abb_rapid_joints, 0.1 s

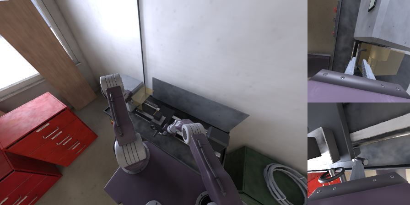R joints -40 89 63 44 19 -1, 403 175 884, 3 32 -95, 0 -95 -32, 0. L joints 54 54 87 32 31 9, 406 544 1088, 34 1 -94, 94 0 34, 24. Torso joints 900. Camera 6 46 1808, 54 35 -76, 54 -84 0
T_ROB_R: MoveAbsJ [-39.6,89.0,63.2,44.3,19.1,-1.4], vmax, fine, tool0;
T_ROB_R: g_MoveTo 0.0;
T_ROB_L: MoveAbsJ [53.9,53.9,86.9,32.0,30.7,9.5], vmax, fine, tool0;
T_ROB_L: g_MoveTo 24.1;
Set_torso [899.8];

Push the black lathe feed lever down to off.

T_ROB_R: MoveAbsJ [-38.3,91.3,62.6,47.8,18.3,-6.3], vmax, fine, tool0;
T_ROB_L: MoveAbsJ [53.8,54.0,86.6,31.8,30.8,9.7], vmax, fine, tool0;
